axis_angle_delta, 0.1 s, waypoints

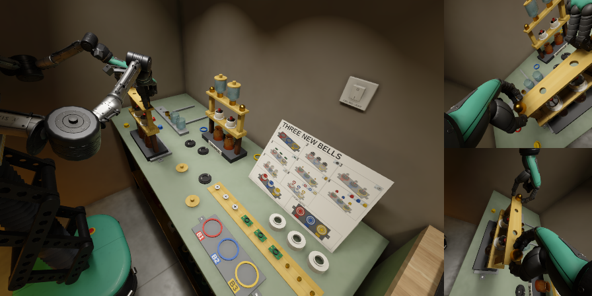R 519 -6 1049, 0 -2 -100, 33 94 -2, 31, tips 15 24 124, 24 70 125, 6 70 125, -10 39 61, -21 39 55. L 516 225 1051, 1 1 -100, -99 13 -1, 34, tips 16 -23 124, 24 -71 125, 6 -71 125, -9 -40 62, -21 -39 56. Base. Camera 305 -808 1443, 48 61 -62, 80 -59 4

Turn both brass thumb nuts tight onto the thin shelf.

right position: 0.0 0.2 0.1; rotation: 0.06 0.01 1.00 19.5; gripper: 3.1; thumb: 0.0 0.0 0.0; index: 0.0 0.1 0.0; middle: 0.0 0.1 0.0; ring: 0.0 0.0 0.2; little: 0.0 0.0 0.2
left position: 0.1 0.1 0.0; rotation: 0.00 0.00 1.00 19.5; gripper: 3.4; thumb: -0.1 0.0 0.0; index: 0.0 0.0 0.0; middle: 0.0 0.0 0.0; ring: 0.0 0.0 0.2; little: 0.0 0.0 0.2
base: 0.0 0.0 0.0
